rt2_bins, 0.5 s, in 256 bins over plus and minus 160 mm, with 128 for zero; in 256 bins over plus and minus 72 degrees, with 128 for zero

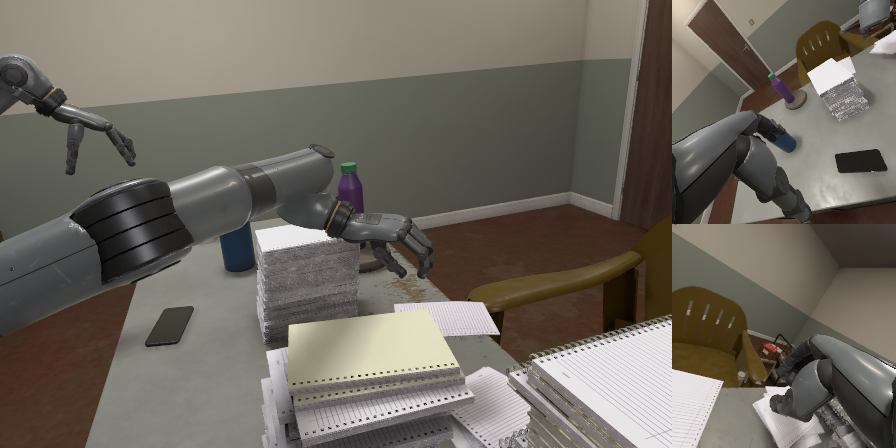R 690 -552 954, 24 -38 -89, 13 -90 42, 27, tips 17 25 124, 25 69 125, 6 68 124, -15 68 121. L 597 115 1128, -1 0 -100, -86 50 1, 96, tips 17 13 122, 29 -106 123, 6 -107 125, -18 -107 121. Camera 7 -822 1300, 80 49 -33, 49 -87 -8

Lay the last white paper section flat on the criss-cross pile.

1 128 128 128 128 128 128 184 128 128 128 128 128 128 128 128 128 128 128 128 128 128 128 128 128 128 0 128 128 128 128 128 128 128 128 128 128 128 128
